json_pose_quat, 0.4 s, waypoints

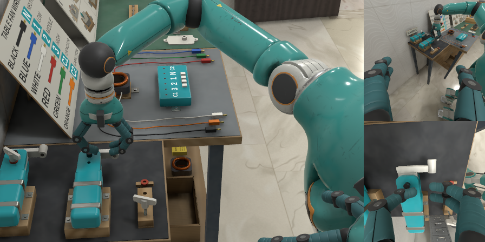R 425 -437 85, 1 0 -100, -92 39 -1, 22, tips 0 -22 133, 12 17 131, -12 17 131. L 331 106 328, 32 -83 -46, -94 -34 -5, 126, tips 0 75 145, 12 -74 147, -12 -74 147. Base. Camera 726 516 907, -37 -71 -60, -89 46 0
{"right": {"position": [0.425, -0.437, 0.085], "rotation": [0.005, -0.554, 0.833, -0.001], "gripper": 0.022, "thumb": [0.000, -0.022, 0.133], "index": [0.012, 0.017, 0.131], "middle": [-0.012, 0.017, 0.131]}, "left": {"position": [0.331, 0.106, 0.328], "rotation": [0.281, 0.691, -0.502, 0.439], "gripper": 0.126, "thumb": [0.000, 0.075, 0.145], "index": [0.012, -0.074, 0.147], "middle": [-0.012, -0.074, 0.147]}, "base": [0.000, 0.000, 0.000]}

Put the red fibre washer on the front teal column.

{"right": {"position": [0.367, -0.391, 0.068], "rotation": [0.002, -0.550, 0.835, 0.002], "gripper": 0.018, "thumb": [0.000, -0.018, 0.130], "index": [0.012, 0.016, 0.131]}, "left": {"position": [0.330, 0.107, 0.328]}}
